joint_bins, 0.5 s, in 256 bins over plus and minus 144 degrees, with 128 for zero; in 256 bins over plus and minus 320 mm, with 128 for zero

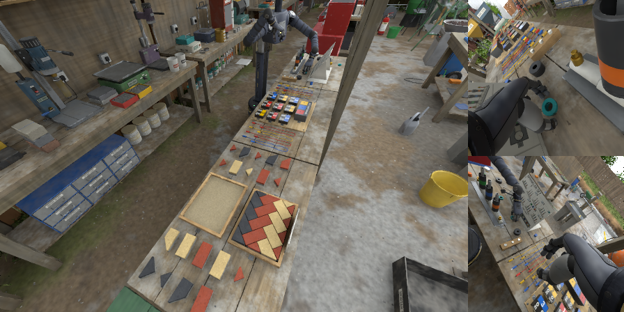R joints 14 80 33 97 109 -107 -29, 372 -481 423, 0 1 -100, 71 71 0, 27, tips 15 26 124, 23 68 126, 7 68 125, -10 40 66, -21 39 59. L joints 58 21 -83 82 80 -49 -33, 492 -43 20, 0 0 -100, -7 100 0, 53, tips 15 -13 125, 24 -81 126, 6 -81 125, -10 -40 66, -21 -39 59. Torso joints 732. Base. Camera 1362 -2132 959, -49 49 -72, 75 66 -5

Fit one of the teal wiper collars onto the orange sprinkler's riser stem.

128 128 128 128 128 128 128 73 128 128 128 128 128 128 128 128 128 128 128 128 128 128 128 128 128 128 128 128 128 128 93 128 126 128 128 131 128 128 131 128 128 128 128 128 128 128 128 128 128 128
